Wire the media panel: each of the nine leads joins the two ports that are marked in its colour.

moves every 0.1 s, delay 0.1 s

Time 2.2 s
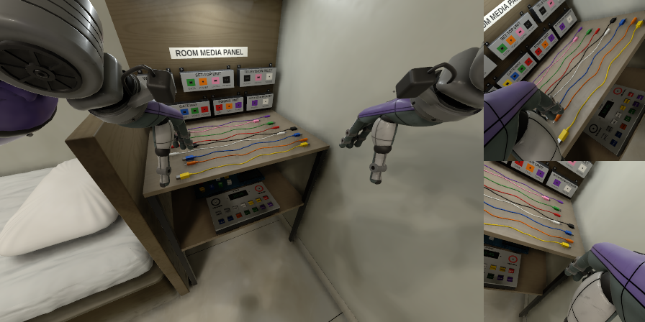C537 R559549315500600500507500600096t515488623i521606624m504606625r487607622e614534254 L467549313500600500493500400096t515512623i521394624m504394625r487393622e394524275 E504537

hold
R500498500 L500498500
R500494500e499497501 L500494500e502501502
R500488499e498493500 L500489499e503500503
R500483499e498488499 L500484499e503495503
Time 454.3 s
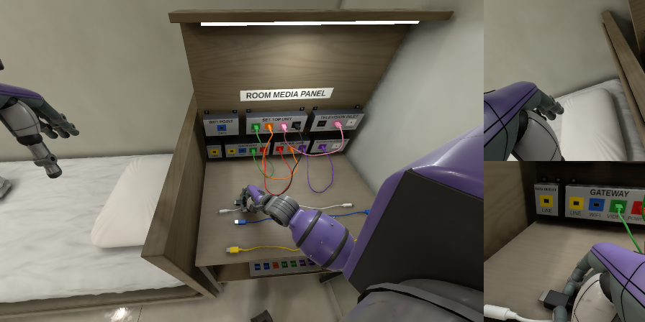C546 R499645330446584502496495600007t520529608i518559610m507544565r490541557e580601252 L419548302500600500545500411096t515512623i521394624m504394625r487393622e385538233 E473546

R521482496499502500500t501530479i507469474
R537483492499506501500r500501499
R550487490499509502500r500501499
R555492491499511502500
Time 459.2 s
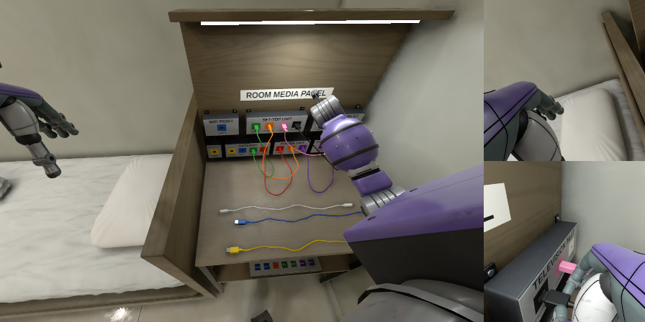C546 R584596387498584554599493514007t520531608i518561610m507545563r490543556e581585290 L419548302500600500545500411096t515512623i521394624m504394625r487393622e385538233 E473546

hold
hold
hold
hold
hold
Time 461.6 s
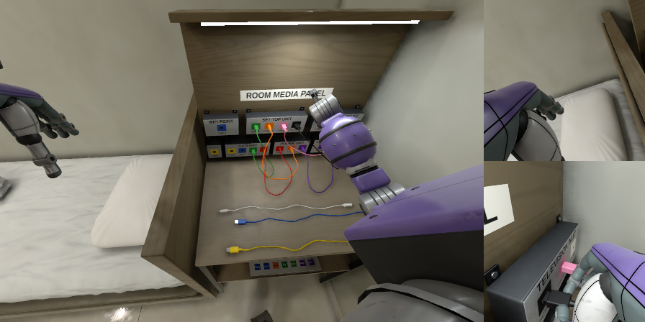C546 R584596389498584554599493513006t518532607i518562610m507545563r490543556e581584291 L419548302500600500545500411096t515512623i521394624m504394625r487393622e385538233 E473546

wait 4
R498501503500499502500
R497502504500499504500
R498502505500500499500t504526482i509466472
R500501506501500492500
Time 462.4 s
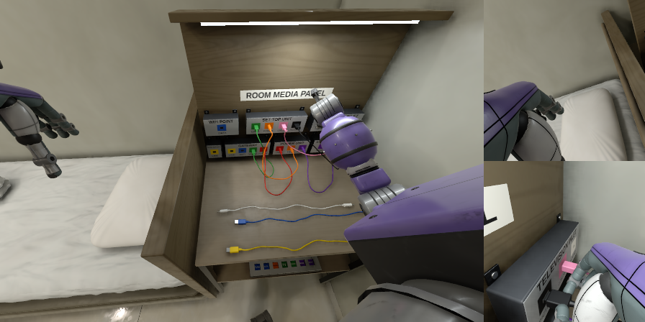C546 R584596389496584554599496514006t519532607i518562610m507545563r490543556e581584291 L419548302500600500545500411096t515512623i521394624m504394625r487393622e385538233 E473546

R499500505501500492500
R498501504500500497500
R499500504499500505500
R501500504499499509500
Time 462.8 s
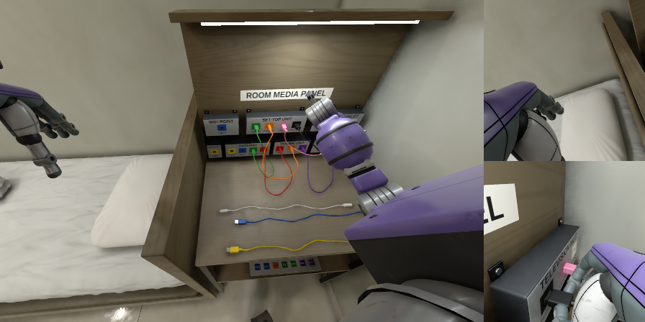C546 R584597389503584555598488513007t520532607i518562610m507545563r490543556e580584292 L419548302500600500545500411096t515512623i521394624m504394625r487393622e385538233 E473546

R501500504500499505500
R499501504500500499500
R498501504500500497500
hold
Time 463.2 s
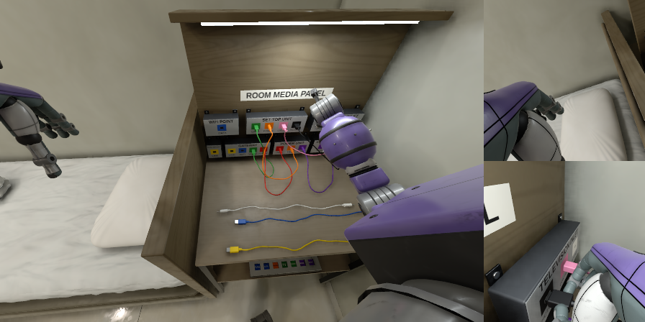C546 R584596390497584554599494514007t520532607i518561609m507545563r490543556e580584292 L419548302500600500545500411096t515512623i521394624m504394625r487393622e385538233 E473546

hold
hold
hold
R500501505
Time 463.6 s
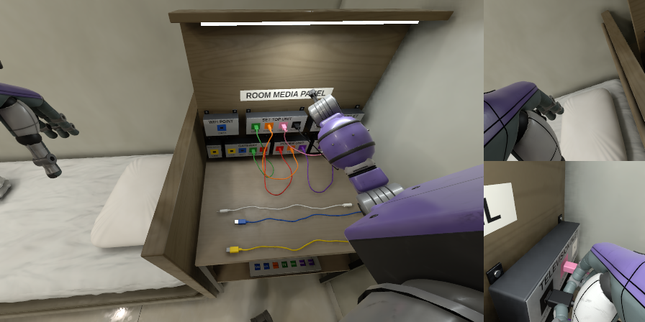C546 R584597390498584554599493514007t520532607i518561609m507545563r490543556e580584292 L419548302500600500545500411096t515512623i521394624m504394625r487393622e385538233 E473546

hold
R500501506
R499501507
hold
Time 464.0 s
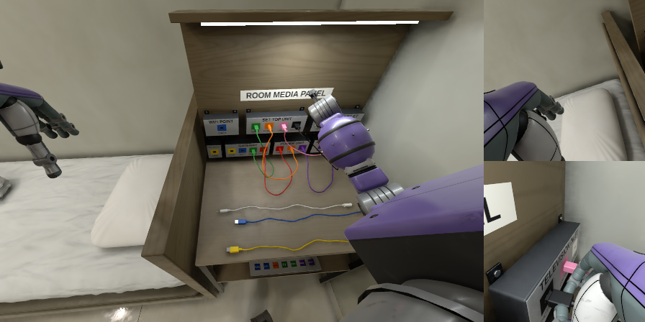C546 R584597390498584554599493514007t520532607i518562609m507545563r490543556e580584292 L419548302500600500545500411096t515512623i521394624m504394625r487393622e385538233 E473546

R499501507t502527480i508467474
hold
hold
hold
